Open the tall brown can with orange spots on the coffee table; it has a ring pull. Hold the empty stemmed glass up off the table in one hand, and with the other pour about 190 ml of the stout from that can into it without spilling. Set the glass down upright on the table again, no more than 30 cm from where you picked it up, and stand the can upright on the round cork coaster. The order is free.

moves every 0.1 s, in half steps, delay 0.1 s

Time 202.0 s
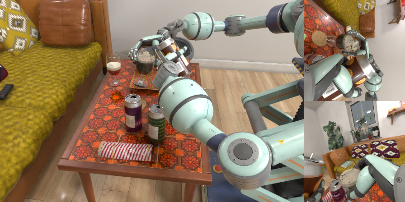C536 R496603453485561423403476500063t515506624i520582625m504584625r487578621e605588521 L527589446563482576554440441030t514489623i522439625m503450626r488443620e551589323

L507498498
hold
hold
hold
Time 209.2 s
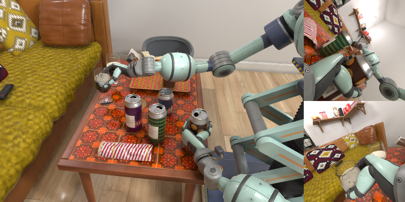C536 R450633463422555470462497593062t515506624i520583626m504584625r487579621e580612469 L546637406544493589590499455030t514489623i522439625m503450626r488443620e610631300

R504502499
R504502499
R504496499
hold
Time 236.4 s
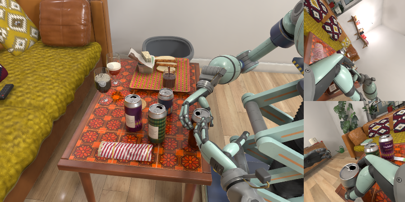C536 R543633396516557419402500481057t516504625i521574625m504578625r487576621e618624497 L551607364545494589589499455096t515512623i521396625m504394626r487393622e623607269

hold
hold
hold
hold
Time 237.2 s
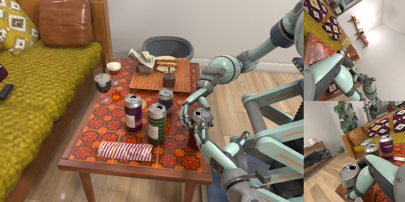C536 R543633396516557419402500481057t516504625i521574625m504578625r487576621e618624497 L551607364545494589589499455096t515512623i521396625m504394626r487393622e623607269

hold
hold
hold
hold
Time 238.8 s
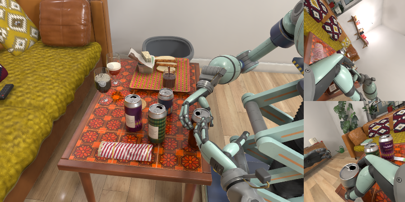C536 R543633396516557419402500481057t516504625i521574625m504578625r487576621e618624497 L551607364545494589589499455096t515512623i521396625m504394626r487393622e623607269

R502480501
R501458498
R503440499
R502422501
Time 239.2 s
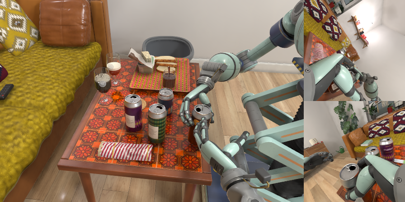C536 R543625396516557419402500481057t514503625i521574625m504578625r488577622e615623497 L551607364545494589589499455096t515512623i521396625m504394626r487393622e623607269

R502410501
R501404498
R501404498
R499408502
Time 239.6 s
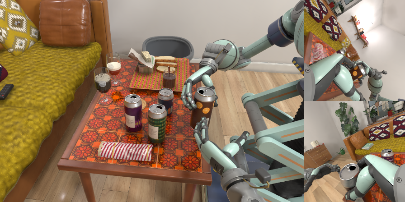C536 R543605396516557419402500481057t514503625i521574625m504578625r488577622e605618497 L551607364545494589589499455096t515512623i521396625m504394626r487393622e623607269

R495414509500504500500t502513500
R481432523501510498500
R465452539501516498500
R451474557500524500500
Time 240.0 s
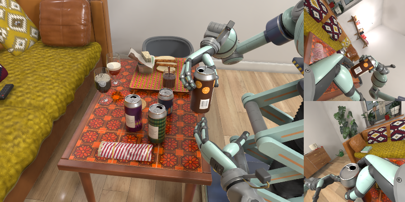C536 R540592399512557419401501486057t515504625i521574625m504578625r488577622e598613497 L551607364545494589589500455096t515512623i521396625m504394626r487393622e623607269

R441490566502530501500
R437496571503532499500
R435498573503532499500
R435498573503532499500
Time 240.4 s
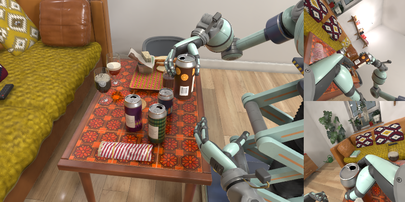C536 R526590414495558419400502507057t516504625i521574625m504578625r488576622e599610502 L551607365545494589589499455096t515512623i521396625m504394626r487393622e623607269

R434496574503532499500
R435496573503534499500
R435496571502534501500
R435496571500532500500
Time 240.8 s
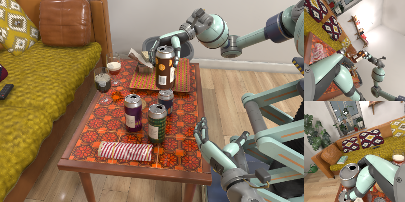C536 R510590430477559423405503531057t516504625i521574625m504578625r488576622e599608504 L551607365545494589589499455096t515512623i521396625m504394626r487393622e623607269

R435496573501532498500e480488495
R435496573503532499500e475486491
R435498571503532499500e473488486
R443506561503530499500e476494483
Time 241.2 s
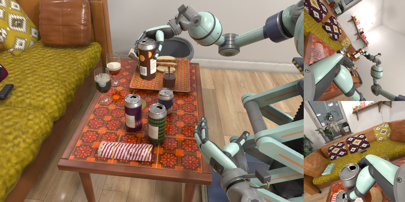C536 R493590448458561432417504555057t516504625i521574625m504578625r488576622e595605503 L551607365545494589589499455096t515512623i521396625m504394626r487393622e623607269

R452516553502526501500
R469536536502518501500
R483554519502510501500
R493570508
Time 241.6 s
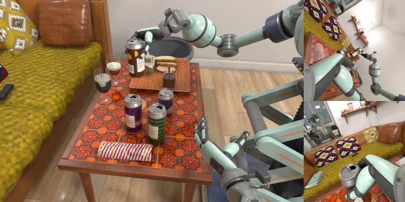C536 R484598456450562440425504566057t516504625i521574625m504578625r488576622e595607501 L551607365545494589589499455096t515512623i521396625m504394626r487393622e623607269

R499576502500502500500
R504580499
R504580499e517526487
R503574499e515520488
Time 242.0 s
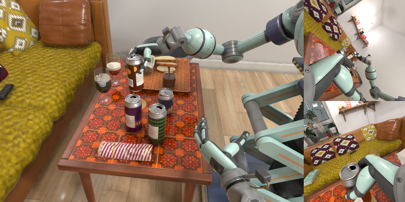C536 R484614457449562440426504567057t516504625i521574625m504578625r488576622e599612499 L551607365545494589589499455096t515512623i521396625m504394626r487393622e623607269

R502568501
R503554499
R503540499
R502522501
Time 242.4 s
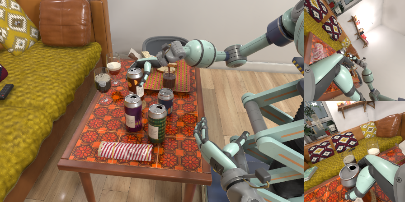C536 R484628457449562440426504567057t516504625i521574625m504578625r488576622e604617497 L551607365545494589589499455096t515512623i521396625m504394626r487393622e623607269

R504510501
hold
hold
hold
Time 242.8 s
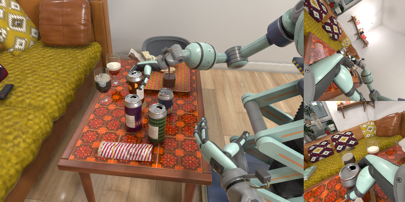C536 R484631457449562440426504567057t516504625i521574625m504578625r488576622e605618497 L551607365545494589589499455096t515512623i521396625m504394626r487393622e623607269

hold
hold
hold
R503496499
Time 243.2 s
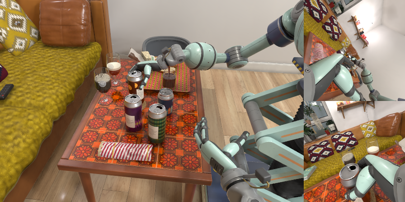C536 R484631457449562440426504567057t516504625i521574625m504578625r488576622e605618497 L551607365545494589589499455096t515512623i521396625m504394626r487393622e623607269

hold
hold
Rt500514501r499498499
hold
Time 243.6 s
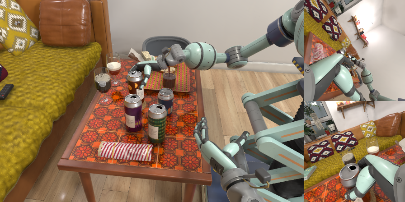C536 R484630457449562440426504567057t515504625i521574625m504578625r488576621e605618497 L551607365545494589589499455096t515512623i521396625m504394626r487393622e623607269

hold
hold
hold
hold
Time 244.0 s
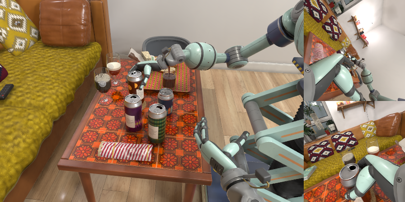C536 R484630457449562440426504567057t515504625i521574625m504578625r487577621e605618497 L551607365545494589589499455096t515512623i521396625m504394626r487393622e623607269

hold
hold
hold
hold
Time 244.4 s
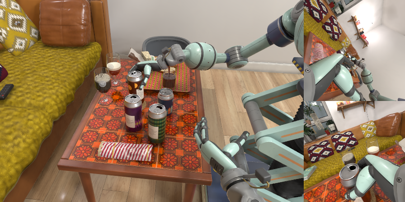C536 R484630457449562440426504567057t515504625i521574625m504578625r487577621e605618497 L551607365545494589589499455096t515512623i521396625m504394626r487393622e623607269

hold
hold
hold
hold
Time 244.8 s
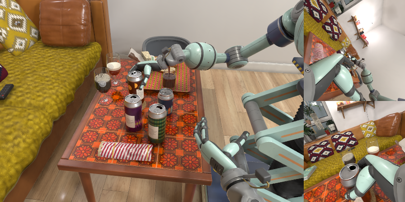C536 R484630457449562440426504567057t515504625i521574625m504578625r487577621e605618497 L551607365545494589589499455096t515512623i521396625m504394626r487393622e623607269

hold
hold
hold
hold
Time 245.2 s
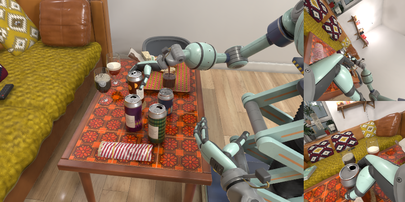C536 R484630457449562440426504567057t515504625i521574625m504578625r487577621e605618497 L551607365545494589589499455096t515512623i521396625m504394626r487393622e623607269

hold
hold
hold
hold
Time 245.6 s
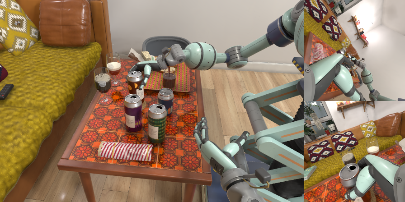C536 R484630457449562440426504567057t515504625i521574625m504578625r487577621e605618497 L551607365545494589589499455096t515512623i521396625m504394626r487393622e623607269

hold
hold
hold
hold
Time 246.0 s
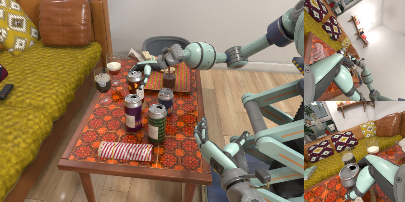C536 R484630457449562440426504567057t515504625i521574625m504578625r487577621e605618497 L551607365545494589589499455096t515512623i521396625m504394626r487393622e623607269

hold
hold
hold
hold
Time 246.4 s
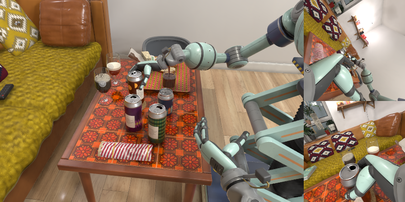C536 R484630457449562440426504567057t515504625i521574625m504578625r487577621e605618497 L551607365545494589589499455096t515512623i521396625m504394626r487393622e623607269

hold
hold
hold
hold
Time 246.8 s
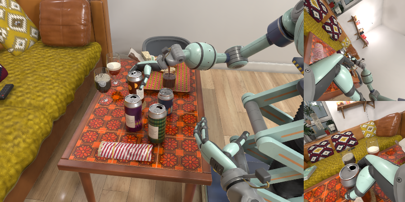C536 R484630457449562440426504567057t515504625i521574625m504578625r487577621e605618497 L551607365545494589589499455096t515512623i521396625m504394626r487393622e623607269

hold
hold
hold
hold
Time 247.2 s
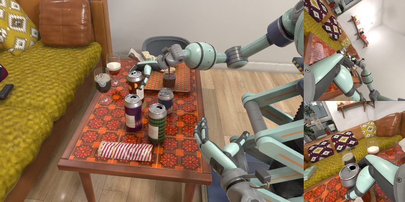C536 R484630457449562440426504567057t515504625i521574625m504578625r487577621e605618497 L551607365545494589589499455096t515512623i521396625m504394626r487393622e623607269

hold
hold
hold
hold
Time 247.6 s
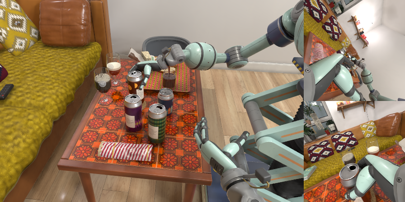C536 R484630457449562440426504567057t515504625i521574625m504578625r487577621e605618497 L551607365545494589589499455096t515512623i521396625m504394626r487393622e623607269

Rt499514500m501496498r501498500
hold
hold
hold
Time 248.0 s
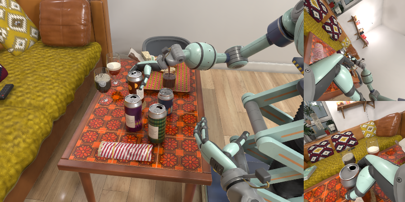C536 R484630457449562440426504567057t514504625i521574625m505578624r488577621e605618497 L551607365545494589589499455096t515512623i521396625m504394626r487393622e623607269

hold
hold
Rt501513500
hold
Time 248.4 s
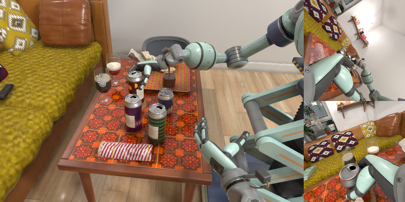C536 R484630457449562440426504567057t514504625i521574625m505578624r488577621e605618497 L551607365545494589589499455096t515512623i521396625m504394626r487393622e623607269

hold
R501496498
R499498497499500502500
R499500497t502514501m500496500r500498500
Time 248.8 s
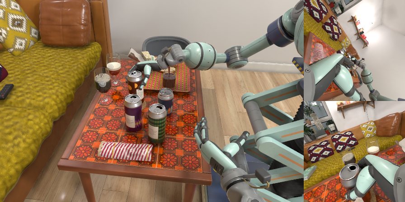C536 R484630456449561440426503567057t515504625i521574625m505578624r488577621e605618496 L551607365545494589589499455096t515512623i521396625m504394626r487393622e623607269

R499502497501500503500
R501502498
R503502499
R503502499
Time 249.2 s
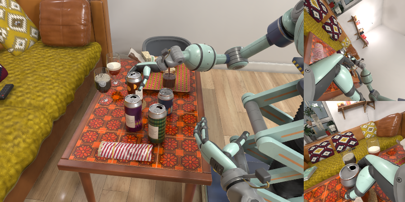C536 R483632456448561440426502567057t516504625i521574625m505578624r488577621e605618496 L551607365545494589589499455096t515512623i521396625m504394626r487393622e623607269

R503502499
R502502501
R502504501
R503496499
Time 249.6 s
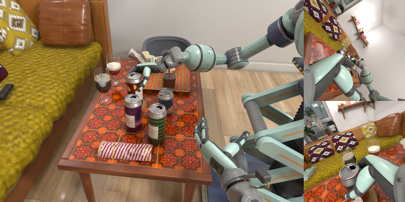C536 R483632456448561440426502567057t516504625i521574625m505578624r488576621e605619495 L552607364545494589589500455096t515512623i521396625m504394626r487393622e623607269

R503496499
hold
hold
Rt499514500
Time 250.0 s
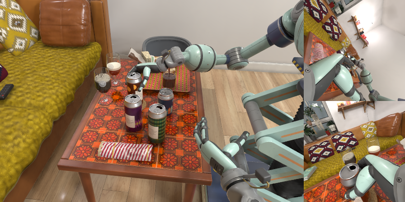C536 R483632456448561440426502567057t516504625i521574625m505578624r488576621e605619495 L551607364545494589589499455096t515512623i521396625m504394626r487393622e623607269

hold
hold
hold
hold
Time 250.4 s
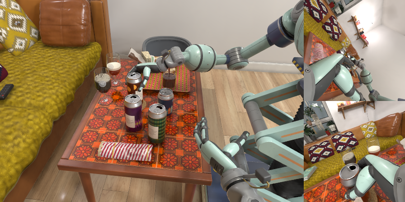C536 R483632456448561440426502567057t516504625i521574625m505578624r488576621e605619495 L551607365545494589589499455096t515512623i521396625m504394626r487393622e623607269

hold
hold
hold
hold
